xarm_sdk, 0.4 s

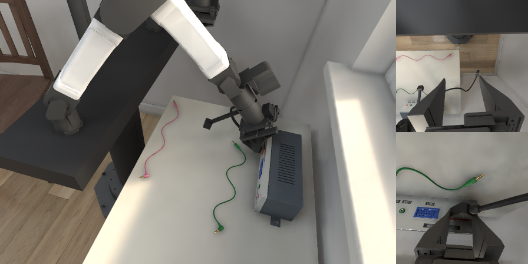R 551 -156 798, 63 0 -77, 1 100 0, 46. L 268 46 992, -1 -1 -100, -8 100 -1, 75. Camera 480 -654 1343, -14 66 -74, 96 26 5
right.set_servo_cartesian([550.7, -156.2, 797.7, 179.7, 39.4, 179.5])
right.set_gripper_position(523)
left.set_servo_cartesian([268.2, 45.9, 991.7, -179.6, -0.6, -175.4])
left.set_gripper_position(850)

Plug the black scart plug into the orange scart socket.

right.set_servo_cartesian([551.9, -156.9, 797.8, 179.6, 39.3, 181.2])
right.set_gripper_position(410)
